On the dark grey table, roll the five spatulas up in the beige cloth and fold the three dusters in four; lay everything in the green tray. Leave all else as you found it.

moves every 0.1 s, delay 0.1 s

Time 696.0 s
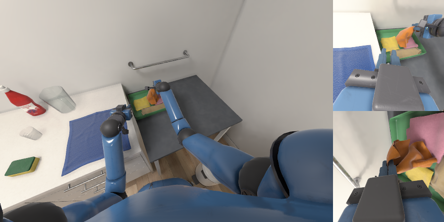C552 R478644426467557575523582448006e528631311 L443627360498546589600500503016e446654249 E490552

hold
hold
hold
hold
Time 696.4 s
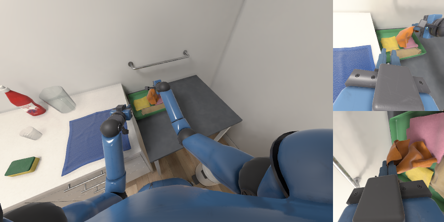C552 R478644426467557575523582448006e528631311 L443627360498546589600500503016e446654249 E490552

hold
hold
hold
hold
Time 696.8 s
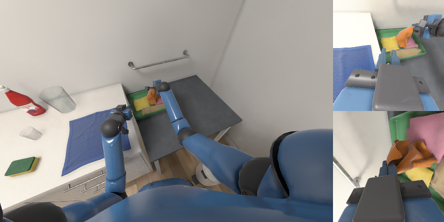C552 R478644426467557575523582448006e528631311 L443627360498546589600500503016e446654249 E490552

hold
hold
hold
hold
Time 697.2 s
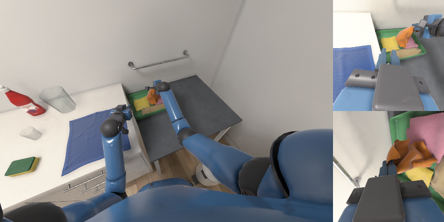C552 R478644426467557575523582448006e528631311 L443627360498546589600500503016e446654249 E490552

hold
hold
hold
hold
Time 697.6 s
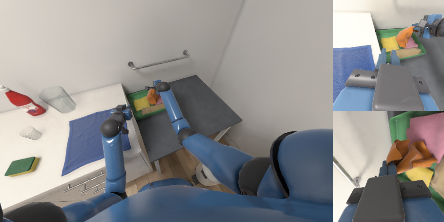C552 R478644426467557575523582448006e528631311 L443627360498546589600500503016e446654249 E490552

hold
hold
hold
hold
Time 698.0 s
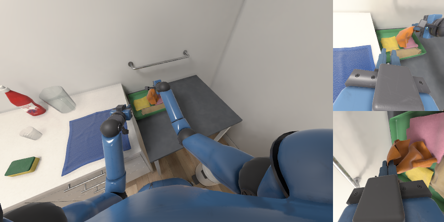C552 R478644426467557575523582448006e528631311 L443627360498546589600500503016e446654249 E490552

hold
hold
hold
hold
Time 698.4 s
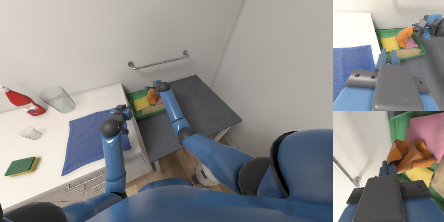C552 R478644426467557575523582448006e528631311 L443627360498546589600500503016e446654249 E490552

hold
hold
hold
hold
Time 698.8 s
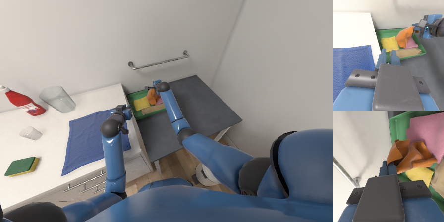C552 R478644426467557575523582448006e528631311 L443627360498546589600500503016e446654249 E490552

hold
hold
hold
hold
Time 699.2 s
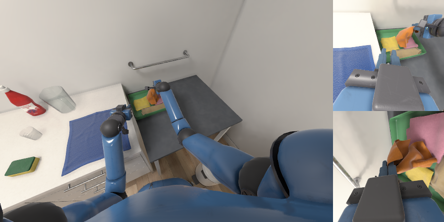C552 R478644426467557575523582448006e528631311 L443627360498546589600500503016e446654249 E490552

hold
hold
hold
hold
